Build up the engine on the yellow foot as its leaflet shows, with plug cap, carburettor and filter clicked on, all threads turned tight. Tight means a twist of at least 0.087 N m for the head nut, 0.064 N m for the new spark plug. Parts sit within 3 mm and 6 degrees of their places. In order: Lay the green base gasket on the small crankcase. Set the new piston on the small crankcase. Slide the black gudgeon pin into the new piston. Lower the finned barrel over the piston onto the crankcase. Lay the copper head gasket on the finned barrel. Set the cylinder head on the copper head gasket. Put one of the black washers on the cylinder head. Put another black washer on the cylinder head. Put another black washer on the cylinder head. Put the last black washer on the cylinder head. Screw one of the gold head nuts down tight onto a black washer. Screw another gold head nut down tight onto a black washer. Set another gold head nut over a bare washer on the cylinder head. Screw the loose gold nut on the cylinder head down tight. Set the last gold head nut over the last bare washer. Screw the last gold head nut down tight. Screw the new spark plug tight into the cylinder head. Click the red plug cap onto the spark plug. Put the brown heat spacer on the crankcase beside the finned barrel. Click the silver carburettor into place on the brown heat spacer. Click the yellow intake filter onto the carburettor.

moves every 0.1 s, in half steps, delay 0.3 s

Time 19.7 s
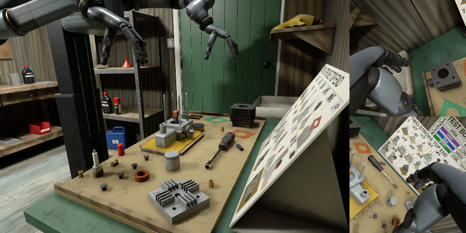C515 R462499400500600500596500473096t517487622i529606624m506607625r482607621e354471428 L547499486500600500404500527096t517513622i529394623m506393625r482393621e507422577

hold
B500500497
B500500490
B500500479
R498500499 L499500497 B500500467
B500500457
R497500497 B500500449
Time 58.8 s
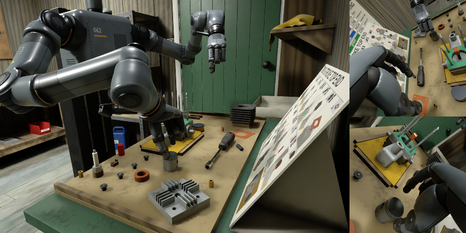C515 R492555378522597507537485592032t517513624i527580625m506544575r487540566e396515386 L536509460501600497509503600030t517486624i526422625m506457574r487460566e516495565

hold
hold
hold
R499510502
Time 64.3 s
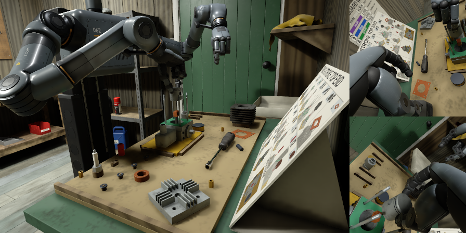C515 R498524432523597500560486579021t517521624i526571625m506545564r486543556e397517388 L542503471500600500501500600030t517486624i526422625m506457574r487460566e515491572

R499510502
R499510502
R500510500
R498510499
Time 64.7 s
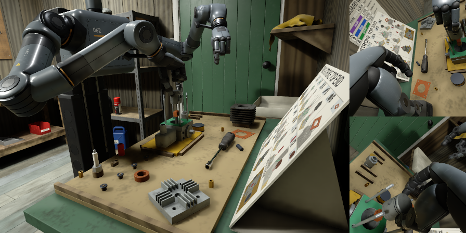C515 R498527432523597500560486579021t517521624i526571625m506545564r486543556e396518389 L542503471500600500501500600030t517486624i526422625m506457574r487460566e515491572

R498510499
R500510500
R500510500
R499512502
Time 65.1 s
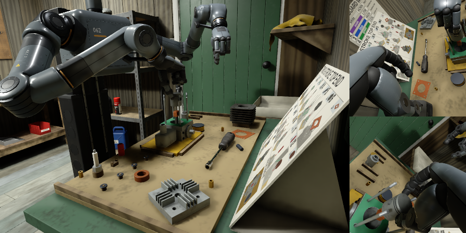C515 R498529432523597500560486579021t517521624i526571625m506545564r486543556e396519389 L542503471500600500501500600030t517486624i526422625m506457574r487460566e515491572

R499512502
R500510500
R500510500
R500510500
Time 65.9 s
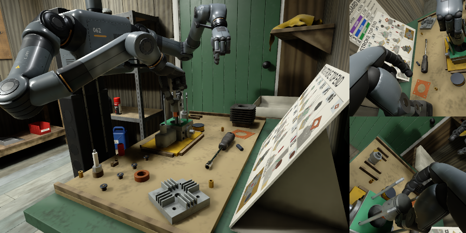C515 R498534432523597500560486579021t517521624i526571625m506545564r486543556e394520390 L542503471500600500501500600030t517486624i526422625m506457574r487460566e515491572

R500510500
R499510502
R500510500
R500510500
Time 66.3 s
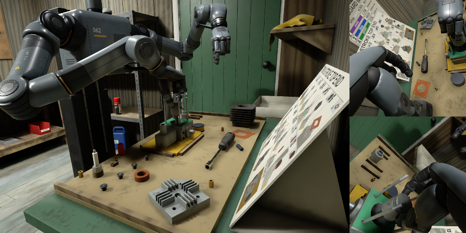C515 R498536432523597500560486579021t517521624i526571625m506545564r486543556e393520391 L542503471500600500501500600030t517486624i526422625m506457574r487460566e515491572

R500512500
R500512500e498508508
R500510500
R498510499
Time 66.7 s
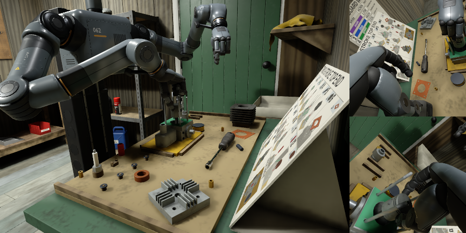C515 R498539432523597500560486579021t517521624i526571625m506545564r486543556e392521391 L542503471500600500501500600030t517486624i526422625m506457574r487460566e515491572

R498510499
R500508500
R499504502
hold
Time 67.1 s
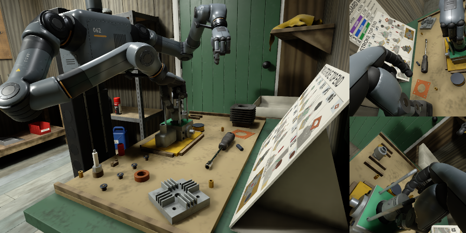C515 R498542432523597500560486579021t517521624i526571625m506545564r486543556e391522392 L542503471500600500501500600030t517486624i526422625m506457574r487460566e515491572

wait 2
Rt501508498i499492498
Rt501500500i500499500
Rt500499500i500501500
Rt500499500i500502500
Rt500498500i500502500
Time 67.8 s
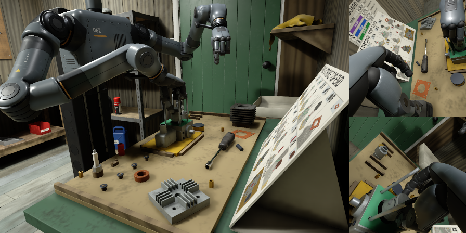C515 R497542432523597500560486579022t516520624i526572625m506545564r486543556e391522393 L542503471500600500501500600030t517486624i526422625m506457574r487460566e515491572

Rt500498500i500502500
Rt500497500i500503500
Ri500501500
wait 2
R500496500 L502506492t500499500i500502500
R500488500 L503518479t500494499i499506499
R501470498m500499503r500499502 L504538458501498503500t500498500i500503500
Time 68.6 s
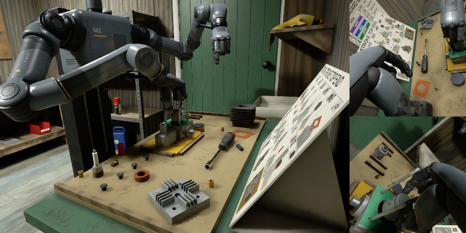C515 R497542432523597500560486579028t516516624i526576625m506545564r486543556e391522393 L542503471500600500501500600030t517486624i526422625m506457574r487460566e515491572

R501448498m500499507r500499505 L508560435500494504500t500496500i500504500
R494436489499500502500t501506500i500495500m500499511r500497510 L511574417500492509500t500500501i500499500
R485436471500498504500i500496499m500500507 L516582408498488514500t500501500
R470450445499496506500t501502500i500499500m500500504 L516582404497486516500t500501500
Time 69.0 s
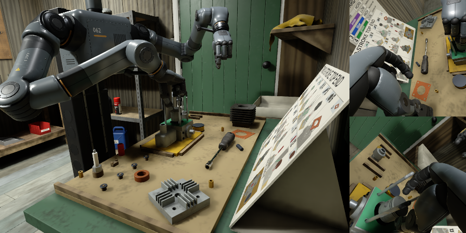C515 R498536432523597500560486579027t516516624i526575625m506544567r487542558e393521391 L543511463498600500499500600024t517482624i526426625m506457574r487460566e517495565

R452468417499494511500t500502500i500498500e466472478 L515584401498484519500
R439482397499494513500t500507499i499493499m500500499r500501499 L514582403500484520500
R434488389498492514500t500502500i500499500m500501500r500501500 L512584402501484518500
R433490386500492515500r500500501 L511586404501484518500
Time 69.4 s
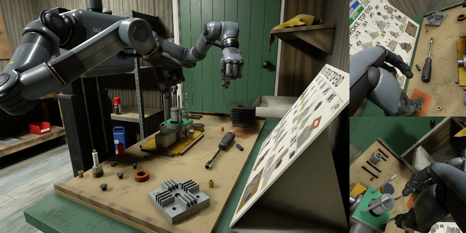C515 R493526424520598500559488580021t517520624i526572625m506544575r487540566e393516387 L545526445487599499491500600025t517483624i526425625m506457574r487460566e519501553

R435492387500492515500m500500501 L508588405501484518500
R437494388500492515500 L507586408501484518500
R437492392500492515500t500499500 L503584411501486518500
R446494407499494513500 L501570426500488513500
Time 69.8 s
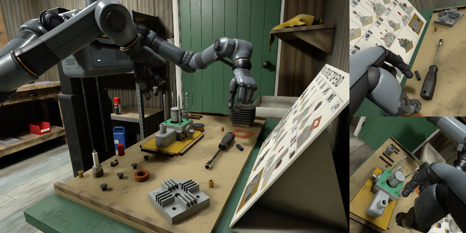C515 R477522398509600500555495583018t517523624i526571625m506544575r487540567e380508383 L547547422471596498479495598025t517483624i526425625m506457574r487460566e517506526

R462496434498496508500 L499550449500490509500
R477498463499498506500 L499528473
L500512491
hold
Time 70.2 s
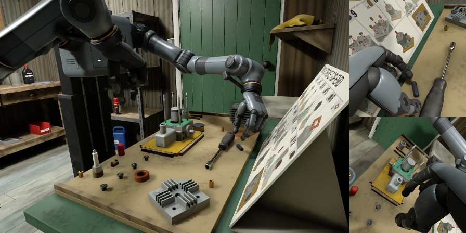C515 R466521380502600500551499586019t517522624i526571625m506544575r487540567e377503381 L547560407461592497473492596025t517483624i526425625m506457574r487460566e513505509

hold
hold
L501512498
L501522498
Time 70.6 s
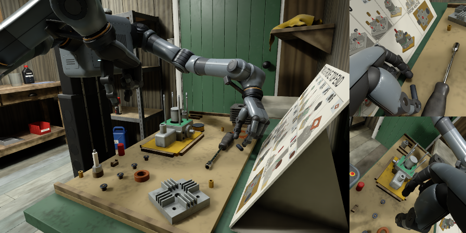C515 R464521377500600500551500586019t517522624i526571625m506544575r487540567e376502380 L547563405460592496471492595025t517483624i526425625m506457574r487460566e510504503

R500500500 L498524499499498502500
L498520499
L500512500500500500500
hold
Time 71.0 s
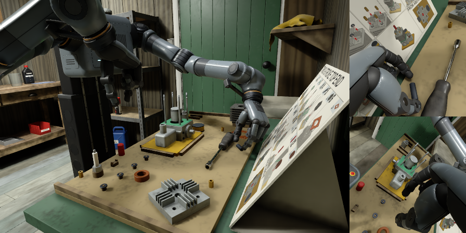C515 R464521377500600500551500586019t517522624i526571625m506544575r487540567e376502380 L547566405460592496471492595025t517483624i526425625m506457574r487460566e509503501

hold
Lt500497500i500502501
Lt500494500i500504501
Li500505500
L499504502t500495500i499507500
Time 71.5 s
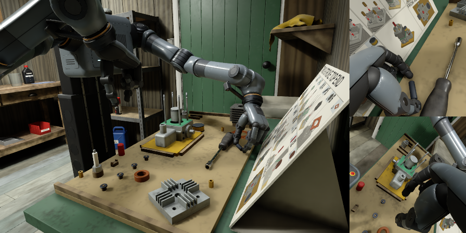C515 R464521377500600500551500586019t517522624i526571625m506544575r487540567e376502380 L547568404460591495470492595025t517483624i526426625m506457574r487460566e508503500

Lt500495500i499507500
Lt500495500i499507500
Lt500498499i499506498
Lt501495498i499510497m500500499r500500499
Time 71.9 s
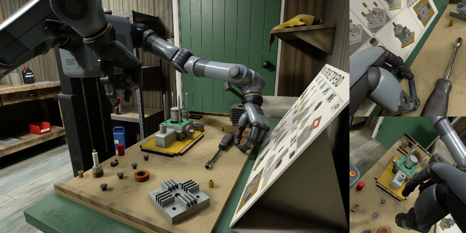C515 R464521377500600500551500586019t517522624i526571625m506544575r487540567e376502380 L547567404460591495470492595017t517476624i526429626m506457574r487460566e509503500

Lt501491497i499513496m500500497r500500497
Lt501489498
Li499512497m500500497r500500497
Lt502489498m500500497r500500497
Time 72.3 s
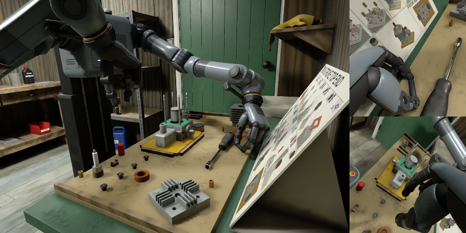C515 R464521377500600500551500586019t517522624i526571625m506544575r487540567e376502380 L547567404460591495470492595016t517476623i526431625m506457574r487460566e508504500

Lm500500497r500500497
Lm500500497r500500497
hold
Lm500500497r500499498
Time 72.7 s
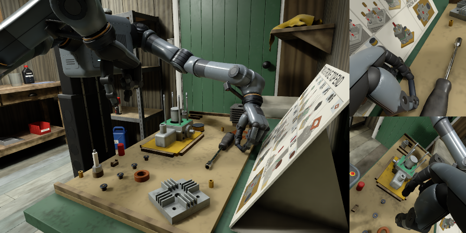C515 R464521377500600500551500586019t517522624i526571625m506544575r487540567e376502380 L547567404460591495470492595015t516476623i526431625m506456569r487460561e508503500

L499500502
L499496502
L500486500t502491499i499510498m500499498r500499498
L495474496t502494499i499507499r500499499
L482456487500502500500t502495499i500505499m500499500r500499500
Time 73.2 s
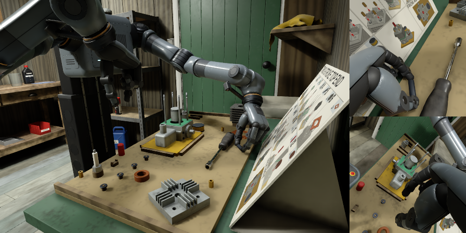C515 R464521377500600500551500586019t517522624i526571625m506544575r487540567e376502380 L547567404460591495470492595015t516476623i526431625m506456566r487459558e509504500

L464446482500506500500m500500502r500500502
L437446473501518498500t501494499i499506499e507494508
L412458471499534497500t501492499i499507499
L393480473499548497500i499509498
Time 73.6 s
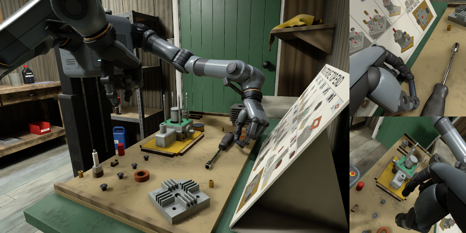C515 R464521377500600500551500586019t517522624i526571625m506544575r487540567e376502380 L545561403460591496471492595017t517477624i525431625m506455564r487458557e510504503

L382504479500558500500t502491498i499510497m500500499r500499499
L380520484501558503500i499508498m500500498r500499498
L383528491501552503500t502490498i499509498
L386532499501536503500t502491498i499507498
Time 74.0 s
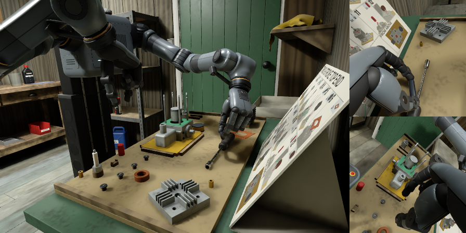C515 R464521377500600500551500586019t517522624i526571625m506544575r487540567e376502380 L525554398462592507499492600016t516476624i525431625m506456566r487458559e508503499

L395530503501520503500t502493499
L423520504t502494499i500505499m500500501r500501501
L449510505m500500502r500501502
L476504504t501494499m500500503
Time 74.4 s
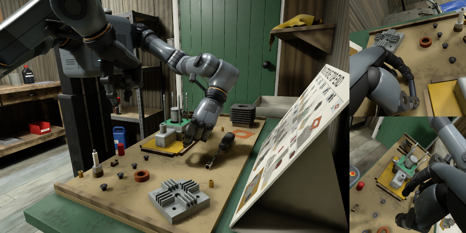C515 R464521377500600500551500586019t517522624i526571625m506544575r487540567e376502380 L503559396465592519530492595016t516476624i525432625m506456564r486457557e503506495

Lr500500502
hold
L500500500
L500500500
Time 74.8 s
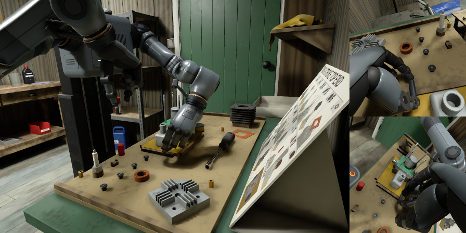C515 R464521377500600500551500586019t517522624i526571625m506544575r487540567e376502380 L491562397465592520533492594017t517476624i526431625m506456566r487458559e501511497

L500502500500498500500
L502504501499496502500
L501506503
L502506501e504496502
L500508500
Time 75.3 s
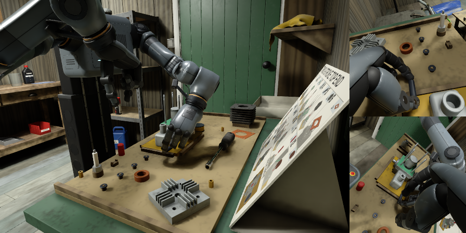C515 R464521377500600500551500586019t517522624i526571625m506544575r487540567e376502380 L491563397465591520532492595017t517476624i526431625m506456567r487458560e501511497

L500508500
hold
hold
Lt501496499i500505499
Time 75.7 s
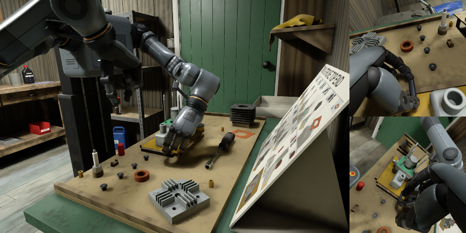C515 R464521377500600500551500586019t517522624i526571625m506544575r487540567e376502380 L491565397464591519531492595017t517476624i526431625m506456567r487458560e501511498

Lt500499500i500502500
Lt500501500i500499500
Lt500501500i500499500
Lt500502500i500498500
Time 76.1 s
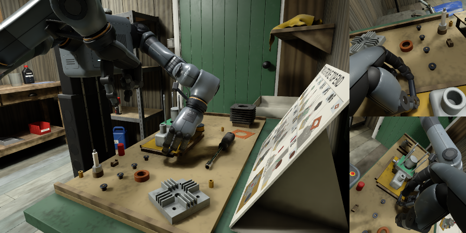C515 R464521377500600500551500586019t517522624i526571625m506544575r487540567e376502380 L491565397464591519531492595017t517477623i526431625m506456567r487458560e501511498

Lt500503500i500498500
Lt500505500i500496500
Lt500505500
Lt500504500
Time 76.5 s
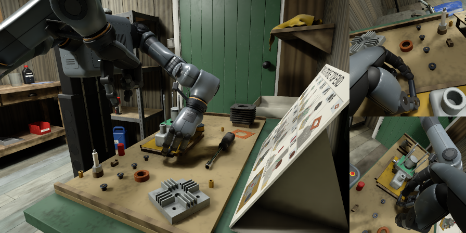C515 R464521377500600500551500586019t517522624i526571625m506544575r487540567e376502380 L491565397464591519531492595019t517478623i526428626m506456567r487458560e501511498

Lt500501500
Rt500503500i500498500 L500498500t500499500m500501504r500501503
R504506502503510499500t500505500i500496500 L500492500i500501499m500500505r500501505
R508516506507522499500t500505500 L503484503t500497500i499505499m500500507r500501506
R515530511512540499500i500496500 L518470515497502497500t500495500i499506500r500501504
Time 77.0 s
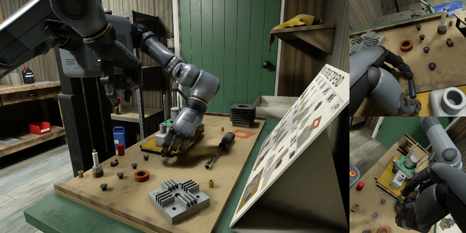C515 R464521377500600500551500586019t517522624i526571625m506544575r487540567e376502380 L491565397464591519531492595026t517483623i526425626m506456567r487458560e501511498

R522540514515558500500t500502499r500500499 L534454527496504494500
R527546519519568502500t500507498i499493498m500500498r500500498 L551440547493506492500t500496500
R528548520521570503500t500501500i500499500m500500499r500500499 L561434563492506490500i500504499
R528550520522570506500t500504499i499495499m500500499r500500499e471540539 L563432577490508489500t500494499i499508498m500500497r500500498
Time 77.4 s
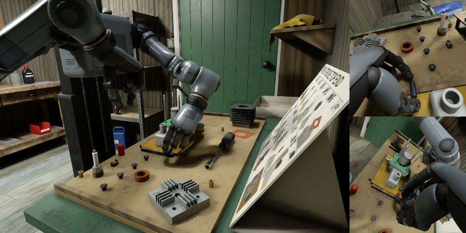C515 R467526378501600506569495572011t517527624i525566625m506544575r487540567e372506384 L493560399466592518532493595019t517479623i526430625m506456575r487460566e505510502

R527552519523572508500t500497501i500502501m500500501r500500501 L558430586490510489500t500500499i500501500m500501500r500499500
R527552519524572511500 L550430593492510488500t500500501i500497501m500500501r500500501
R526552521523570513500 L544432597492508488500t500502501r500500501
R528552521524568515500 L537434603492508488500
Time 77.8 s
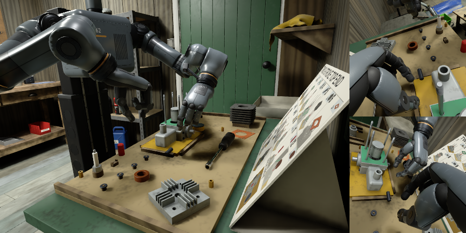C515 R472535382503598519594490534006t517531623i525562624m506544574r487540566e367512389 L505548411473595514535496594013t517475623i525435624m506456574r487460566e511510514

R528552521525568518500i500501500 L530438606494510489500
R528552520525568522500 L526444611494510489500
R528552520526566525500 L523450614492510488500
R527550519525562527500 L518460618492510488500
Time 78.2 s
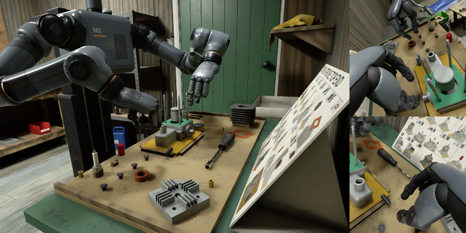C515 R478546387507594534598499482009t517528623i525564625m506544575r487540566e365519396 L514533431484598508540499592015t517476624i525432625m506456575r487460567e517507534

R525546518523556526500 L518468620494510489500
R520534514517542521500 L518482618496508489500
R514522508511528514500 L518494609497506492500
R505512504506514507500 L514502584
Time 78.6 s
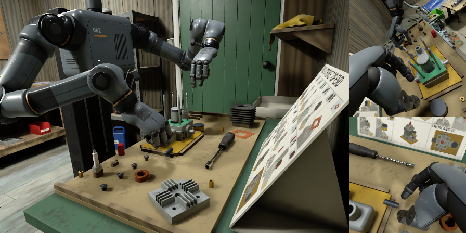C515 R484558392511587549573526437010t517528623i525565625m506544575r487540566e375529403 L520522459495600502547501588015t517476624i525432625m506456575r487460567e514503562

L510506555
L505506527
hold
hold
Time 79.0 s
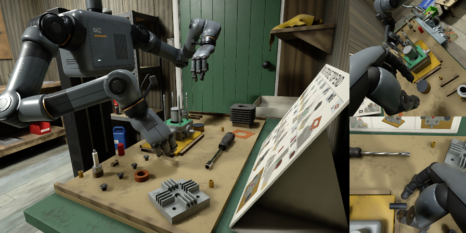C515 R487562394513584553558537428010t517528623i525565625m506544575r487540567e378531405 L524520478501600499550501587015t517476624i525432625m506456575r487460567e508500576

hold
R502510501
R502520501499500502500
R499522502
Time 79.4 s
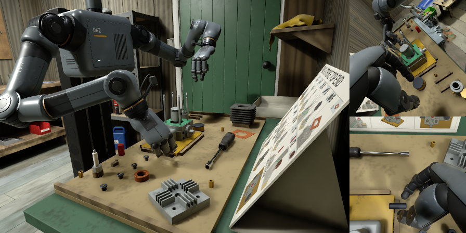C515 R487562393513584553558537427010t517528623i525565625m506544575r487540567e378531405 L524521481500600500550500586015t517476624i525432625m506456575r487460567e506500578

R499520502
R500512500
hold
R500500500
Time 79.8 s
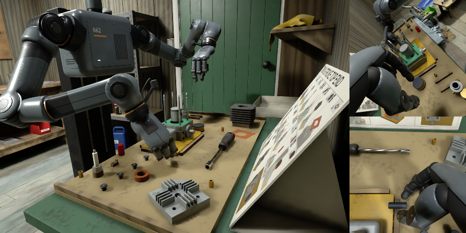C515 R487565393512584553558537427010t517528623i525565625m506544575r487540567e379531405 L524521481500600500550500586015t517476624i525432625m506456575r487460567e506500578

Rt500503500i500498500
Rt500505500i500496500
hold
Rt500504500i500496500
Rt500504500i500496500
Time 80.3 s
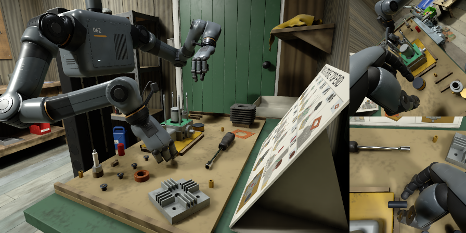C515 R487567393512584553558537427009t517529624i525564625m506544575r487540567e378531406 L524521481500600500550500586015t517476624i525432625m506456575r487460567e506500578

Rt500504500i500496500
Rt500501500i500499500
Rt501504498i500495498m500500499r500500499
Rt501508497i499492497m500500497r500500497
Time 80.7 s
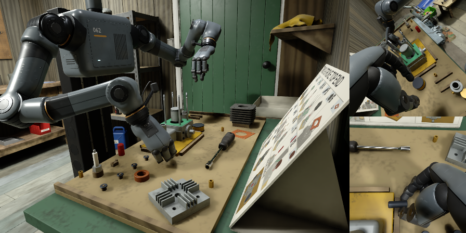C515 R487567394512584553558537427001t517534624i525559625m506544575r487540567e378531406 L524521481500600500550500586015t517476624i525432625m506456575r487460567e506500578

Rt501511496i499490496
Rt501510497m500500497r500500497
Rt501507498i499492497m500500497r500500497
Rt502503500i500496499m500500497r500500497
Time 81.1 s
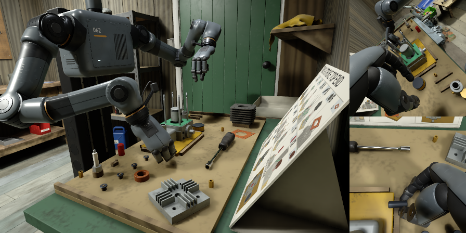C515 R487567393512584553558537427000t517535623i525558625m506544573r487540565e378531406 L524521481500600500550500586015t517476624i525432625m506456575r487460567e506500578

Rm500500497r500500497
Rt502504499m500500497r500501498
Rt501506498i499495498m500500497
R500494500
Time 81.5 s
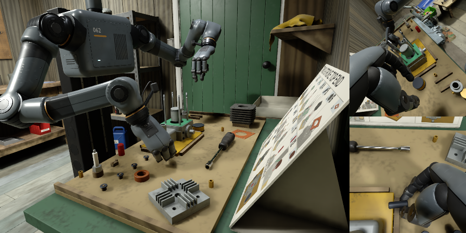C515 R487567393512584553558537427000t516535623i524558624m506544569r487540561e378531406 L524521481500600500550500586015t517476624i525432625m506456575r487460567e506500578

R501488503498498499500
R506474511494492499500
R514460522489480499500
R526444530484466501500r500501499
